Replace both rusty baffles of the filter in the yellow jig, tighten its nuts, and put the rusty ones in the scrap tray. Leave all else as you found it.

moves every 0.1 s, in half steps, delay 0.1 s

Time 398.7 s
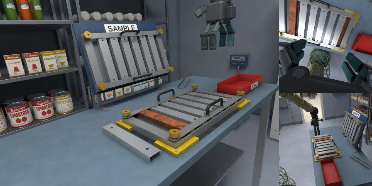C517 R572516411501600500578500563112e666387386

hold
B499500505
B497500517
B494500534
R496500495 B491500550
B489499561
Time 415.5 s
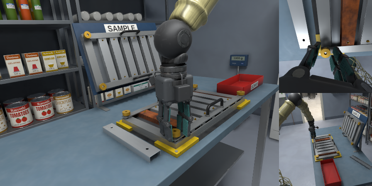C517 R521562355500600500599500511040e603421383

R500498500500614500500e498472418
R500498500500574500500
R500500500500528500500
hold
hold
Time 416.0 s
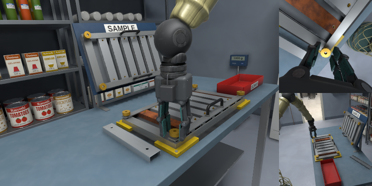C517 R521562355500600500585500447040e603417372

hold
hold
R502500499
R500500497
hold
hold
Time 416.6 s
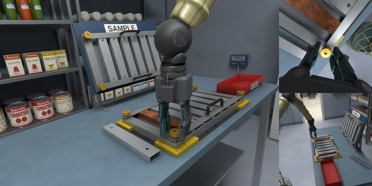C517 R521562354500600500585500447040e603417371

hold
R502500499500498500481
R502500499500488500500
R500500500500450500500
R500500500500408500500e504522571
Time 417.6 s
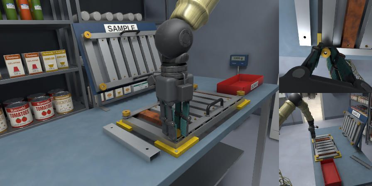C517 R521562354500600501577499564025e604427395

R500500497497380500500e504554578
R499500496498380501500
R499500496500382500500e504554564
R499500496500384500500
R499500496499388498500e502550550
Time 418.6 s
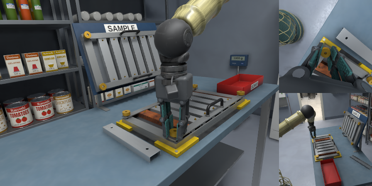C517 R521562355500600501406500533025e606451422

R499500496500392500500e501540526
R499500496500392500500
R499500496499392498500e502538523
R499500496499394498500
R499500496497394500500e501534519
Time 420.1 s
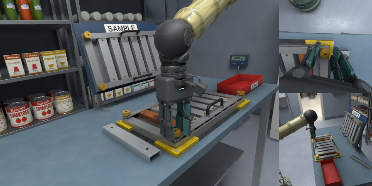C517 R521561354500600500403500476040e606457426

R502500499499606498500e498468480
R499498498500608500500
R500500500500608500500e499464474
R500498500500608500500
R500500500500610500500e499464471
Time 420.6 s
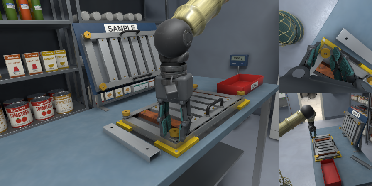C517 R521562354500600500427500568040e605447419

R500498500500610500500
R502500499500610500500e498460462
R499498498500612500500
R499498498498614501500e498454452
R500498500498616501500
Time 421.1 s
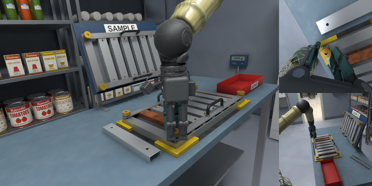C517 R521562354500600500522500598040e605436408

R502500499500618500500e497454441
R500498500500620500500
R500498500499622498500e497456428
R500498500499622498500
R500500500500620500500e494462420
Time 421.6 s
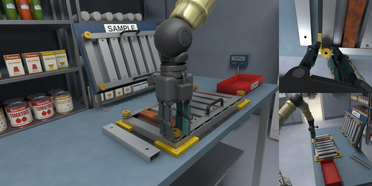C517 R521562354500600500597500523040e604424389

R500498500500620500500
R500500500500616500500e497470421
R500500500500576500500
hold
R501500502500504500500
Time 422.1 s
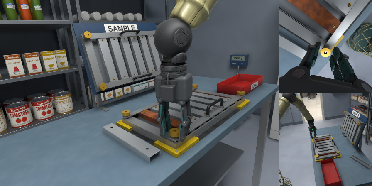C517 R521562354500600500585500447040e603418373

hold
R499498498500498500481
hold
R500500500500492500500
R499500498500454500500
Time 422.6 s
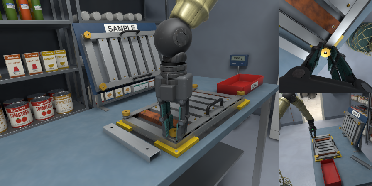C517 R521561354500600500586500449026e603418374

R500500497500410500500e505522565
R500500497500386500494
R500500497500378500500e505538590
R500500497498376501500
R500500497497378500500e503548586
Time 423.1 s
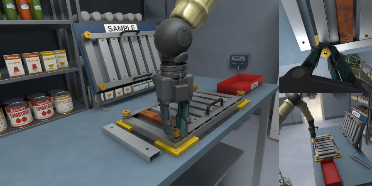C517 R521561355500600501590500543025e604425393

R500500497499378498500e503552579
R499500496500378500500
R499500496500380500500e503554566
R499500496499382498500
R500502497497384500500e503552555
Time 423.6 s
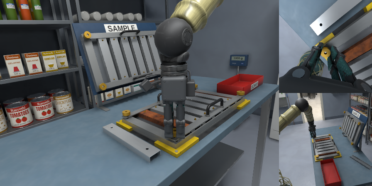C517 R521561355500600501502499600025e605438410

R500502497498388501500e502550548
R499502496500390500500
R499502496499390498500e502546538
R499502496500388500500e502548538
R499502496498388501500
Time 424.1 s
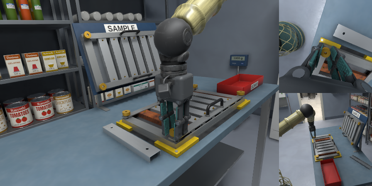C517 R521561355500600501415500553025e606450421

R500502497497390500500e501542529
R499502496500390500500e501540526
R499502496500392500500
R499502496500394500500e500538520
R499502496500394500500
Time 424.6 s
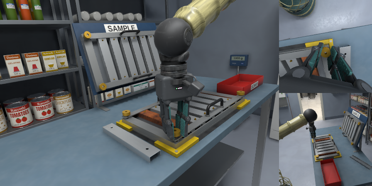C517 R521561355500600501409500458025e606459427

R500502497500394500500e500534517
R500502497500394500500
R500502497499410498500e498530511
R499502496499452498500
R499502496500504500515
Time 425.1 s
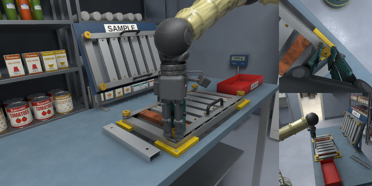C517 R521561355500600500466500406025e607466430

R499502496500556500500e501486494
R500502497500590500500
R502500499499604498500e502472489
R502496499498606501500e501472487
R500500500500606500500
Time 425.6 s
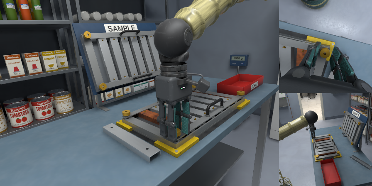C517 R521561354500600500410500455040e606460427

R500500500500604500500e499468481
R499498498500606500500
R500498500500608500500e499466478
R500498500500610500500
R500500500498608501500e500466476
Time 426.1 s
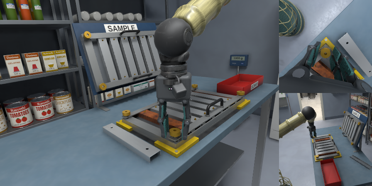C517 R521561354500600500414500551040e606450421

R500500497500608500500
R500498500499610498500e497462468
R499498498500610500500
R500500500500612500500e499458461
R502500499500614500500
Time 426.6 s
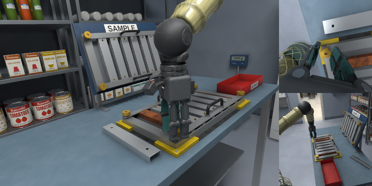C517 R521561354500600500499500600040e605439411

R500498500498614501500e499456451
R500498500498614501500
R500498500499616498500e497456441
R500498500499618498500e495458435
R499500498500620500500e496458429
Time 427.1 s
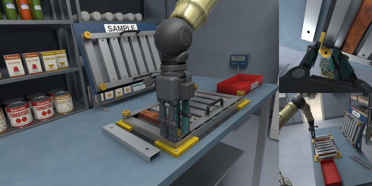C517 R521561354500600500588500548040e604427396

R500500500500620500500
R502498499500620500500e496462416
R500498500500618500500
R500498500500584500500e497480441
R500498500500538500500
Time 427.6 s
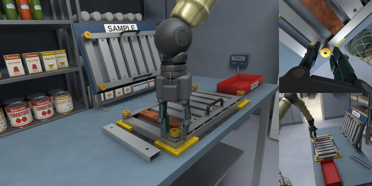C517 R521561354500600500587500450040e603418376

hold
hold
R500500497500496500481
R500500497500488500500
R500500500500448500500
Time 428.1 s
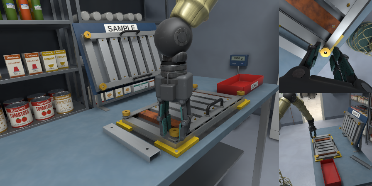C517 R521561354500600500586500450027e604418376

R500500500500406500500e502524568
R499500498500386500500e505534585
R500500497500380500500
R500500497500378500494e505546585
R500500497500376500500
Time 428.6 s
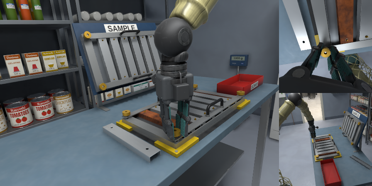C517 R521561354500600501589499545025e604426395

R500500497497380500500e504552578
R500500497499382498500e503556572
R499500496500382500500
R499500496500382500500e504552556
R499500496499386498500
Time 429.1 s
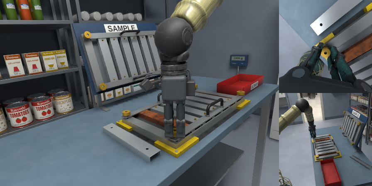C517 R521561355500600501502499600025e605439411

R500500497499388498500e502550548
R500502497498388501500
R500502497498388501500e504546539
R499502496500388500500
R499502496499388498500e502542530
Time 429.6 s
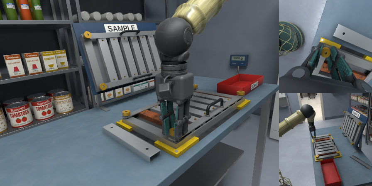C517 R521561355500600501415500553025e606450421

R499502496500390500500e501544529
R500502497500390500500
R500502497499392498500e500542524
R499502496500394500500
R499502496500394500500e501534519
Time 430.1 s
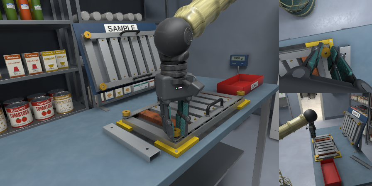C517 R521561355500600501409500458025e606459427

R500502497499392498500
R500502497499392498500e502532516
R500502497500410500500
R500502497500452500500
R500502497500504500515e500506503
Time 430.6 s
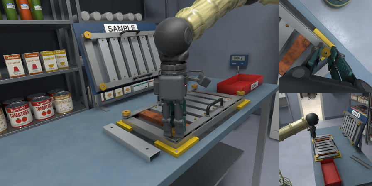C517 R521561355500600500466500406025e607465430

R499502496498556501500e500492497
R500500497498590501500e500478490
R500498500499604498500e498476487
R500498500499606498500
R500500500500606500500e498470484
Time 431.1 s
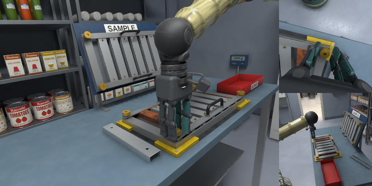C517 R521561354500600500410500455040e606460428

R502500499500604500500
R500498500500606500500e499470481
R500498500500608500500
R500500500500608500500e500464476
R500498500500610500500
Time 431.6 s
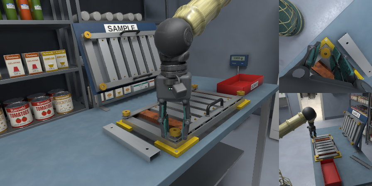C517 R521561354500600500414500550040e606451422

R500498500500610500500e499462471
R499498498500610500500
R500500500497610500500e498462467
R500498500498612501500e498458462
R500500500500614500500
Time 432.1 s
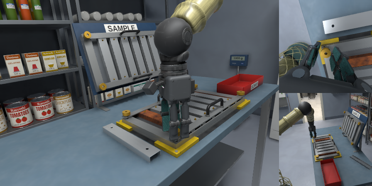C517 R521561354500600500499500600040e606440413

R500498497500614500500e495454449
R499498498500614500500
R500500500499616498500e497456441
R500500500499618498500e498456435
R500500500500620500500e499456430
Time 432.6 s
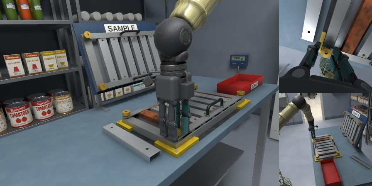C517 R521561354500600500588500548040e604428397

R500498500500620500500
R502498499500620500500e497460421
R500498500500620500500
R500500500500584500500
R500498500500536500500
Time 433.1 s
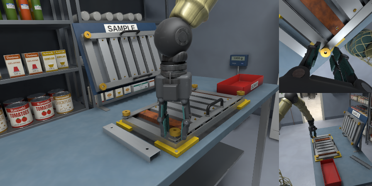C517 R521561354500600500587500450040e604419377

R501500502500508500500
hold
R500500500500498500481
hold
R500500500500494500500e500502510
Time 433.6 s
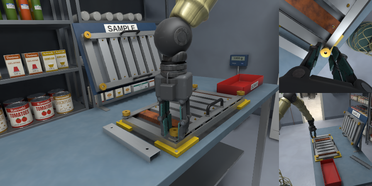C517 R521561354500600500585500447026e604418376

R499500498500462500500e501510532
R500500497500420500500e503522559
R500500497500394500494e504532578
R500500497500384500500
R500500497500382500500e505544583
